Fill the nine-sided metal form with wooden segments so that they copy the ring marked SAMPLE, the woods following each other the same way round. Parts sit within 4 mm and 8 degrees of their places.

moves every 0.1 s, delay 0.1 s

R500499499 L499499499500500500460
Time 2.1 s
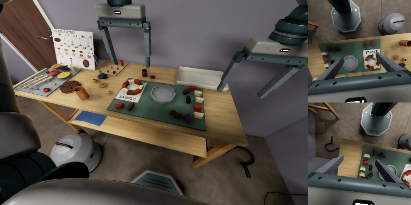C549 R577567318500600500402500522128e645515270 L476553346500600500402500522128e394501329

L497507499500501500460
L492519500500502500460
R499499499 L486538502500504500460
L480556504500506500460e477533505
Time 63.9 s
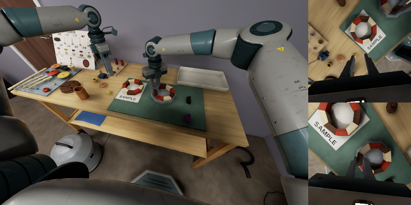C549 R500614371500600500589500545023e571529325 L433590386500600499561499420039e374522325

hold
R501502499
R501506499500499500500
R504510500
R505513501
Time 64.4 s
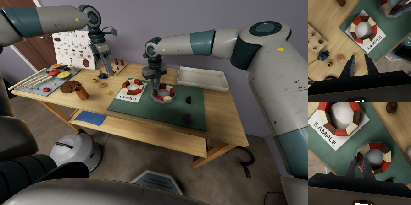C549 R500614371500600500589500545023e570529325 L433590386500600499561499420039e374522325

R505515501
R503515500
R500513499
R499510498
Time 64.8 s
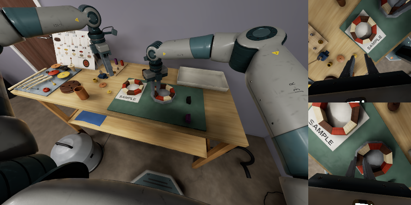C549 R502619372500600500589500546023e571532325 L433590386500600499561499420039e374522325

R499506498
hold
hold
R500500498500500500516
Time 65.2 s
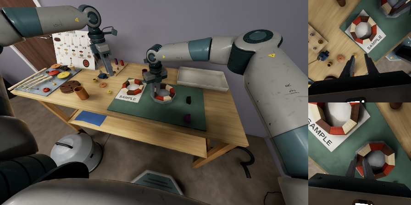C549 R501622372500600500589500546023e570534326 L433590386500600499561499420039e374522325

hold
hold
R501499499
R501497499
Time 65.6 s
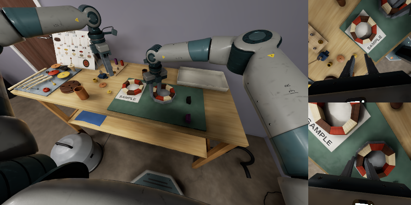C549 R501622371500600500589500546039e570534326 L433590386500600499561499420039e374522325

R501490499
R502479499
R506462495
R513447489
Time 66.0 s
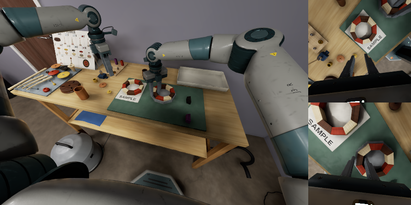C549 R501619371500600500589500546039e571533326 L433590386500600499561499420039e374522325

R525437477
R537435466e544455478
R546439457e553456473
R549447453e555461470
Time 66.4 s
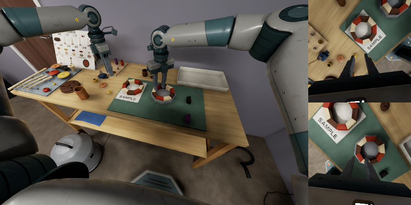C549 R507603366500600500589500546039e579521321 L433590386501600499561499420039e374522325

R542460459
R532472469
R519484481
hold
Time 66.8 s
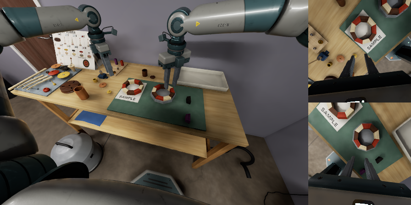C549 R521588353500600501589500546039e594510313 L433590387500600499561499420039e374522325

hold
hold
hold
R501499498
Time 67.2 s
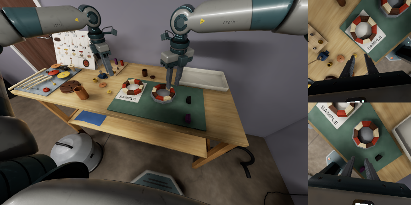C549 R522587352500600500589500546039e597509311 L433590386500600499561499420039e374522325

hold
R501499498
hold
hold
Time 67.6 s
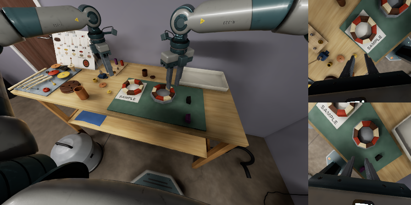C549 R522587352500600500589500546039e597509311 L433590386500600499561499420039e374522325

hold
hold
hold
hold
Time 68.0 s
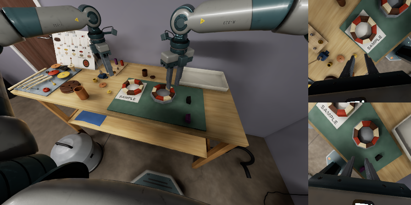C549 R522587352500600500589500546039e597509311 L433590386500600499561499420039e374522325

done
